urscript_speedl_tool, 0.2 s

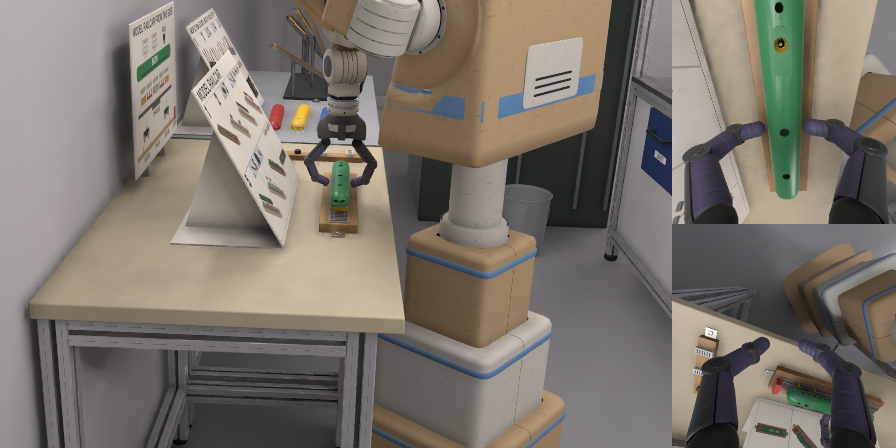R 177 439 1806, 0 100 0, 33 0 -94, 33, tips 0 -25 146, 0 25 146. L 27 511 1618, 0 100 1, 100 0 -2, 40, tips 0 29 131, 0 -28 130. Base. Camera 548, 1 34 94, 100 -4 0

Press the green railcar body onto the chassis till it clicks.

speedl(in_tool([0.000, 0.000, 0.000, 0.00, 0.00, 0.00]), a=5) # right
rq_move(188) # right
set_thumb([0.000, 0.000, 0.000]) # right
set_index([0.000, 0.000, 0.000]) # right
speedl(in_tool([0.000, 0.000, 0.000, 0.00, 0.00, 0.00]), a=5) # left
rq_move(163) # left
set_thumb([0.000, -0.003, -0.005]) # left
set_index([0.000, 0.000, 0.000]) # left
set_base([0.000, 0.000, 0.00])
